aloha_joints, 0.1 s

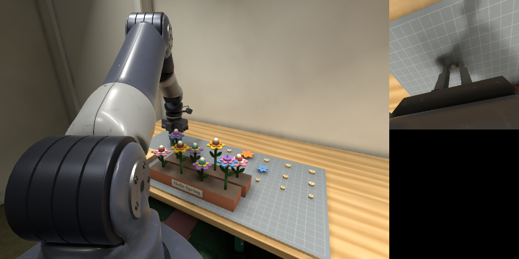R joints -27 67 54 0 59 27, 589 275 24, -1 0 -100, 0 -100 0, 25. Torso joints 542. Base. Camera -31 -192 421, 79 47 -39, 50 -86 -1
[-0.477, 1.168, 0.946, 0.006, 1.031, 0.476, 0.23, 0.542, 0.000, 0.000, 0.000]

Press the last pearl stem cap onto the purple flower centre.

[-0.477, 1.169, 0.945, 0.006, 1.029, 0.476, 0.23, 0.542, 0.000, 0.000, 0.000]
